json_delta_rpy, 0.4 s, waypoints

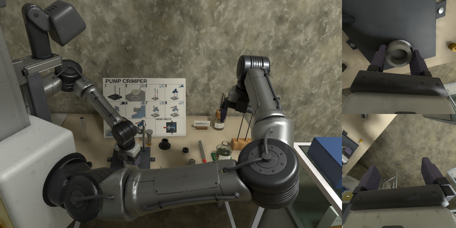R 445 -468 359, 0 0 -100, 0 -100 0, 94. L 409 -69 41, 17 0 -98, 0 -100 0, 55. Base. Camera -232 -535 763, 78 35 -52, 44 -90 6

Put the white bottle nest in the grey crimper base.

{"left": {"position": {"x": -0.2, "y": 0.0, "z": -1.4}, "rotation": {"roll": -0.2, "pitch": 0.3, "yaw": 0.1}, "grip": 0.73}}
